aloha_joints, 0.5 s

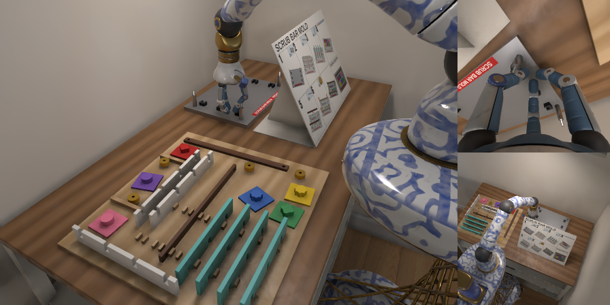R joints 4 56 -16 78 18 48 -50, 603 -132 50, 0 1 -100, 91 42 0, 12, tips 0 -16 148, 11 6 146, -11 6 146. Torso joints 575. Base. Camera 170 639 522, 40 -70 -59, -87 -48 -2
[0.066, 0.985, -0.282, 1.361, 0.323, 0.844, -0.874, 0.08, 0.000, -0.016, 0.148, 0.011, 0.006, 0.146, -0.011, 0.006, 0.146, 0.575, 0.000, 0.000, 0.000]

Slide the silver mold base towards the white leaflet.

[0.010, 0.946, -0.275, 1.461, 0.321, 0.775, -0.857, 0.09, 0.000, -0.018, 0.149, 0.011, 0.007, 0.146, -0.011, 0.006, 0.147, 0.575, 0.000, 0.000, 0.002]
